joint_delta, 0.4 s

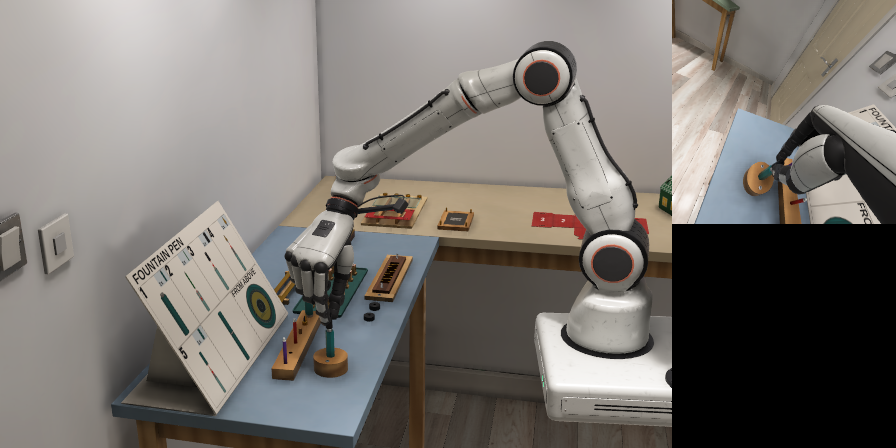R joints 12 17 108 -112 -65 93, 594 38 124, 1 7 -100, 46 89 6, 0, tips 22 51 176, 24 78 178, 9 64 89, -15 61 79, -31 59 72. Torso joints 466. Base. Camera 358 1523 863, 13 -93 -35, -99 -13 -3

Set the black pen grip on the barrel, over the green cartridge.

R500506504503508489500t502516495i503483494m500500500r500500499l501500500 B500500500
